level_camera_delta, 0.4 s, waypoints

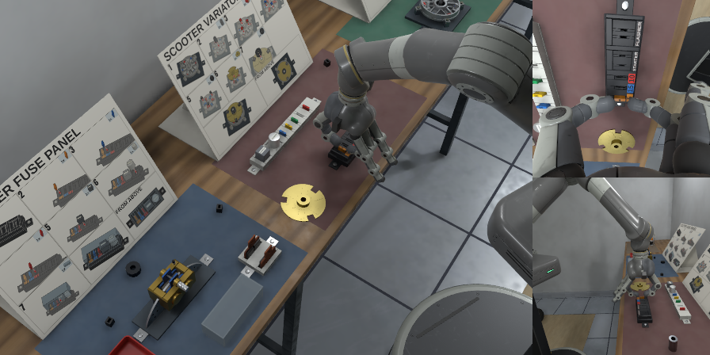R 189 1211 981, 0 100 1, 82 1 -58, 19, tips 0 -22 157, 30 115 165, 0 20 159, -30 115 165. Camera 1253, 0 81 59, 100 0 0

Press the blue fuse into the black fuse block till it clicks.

R453477520500500500509t500495501i500506495m500505501r500506495
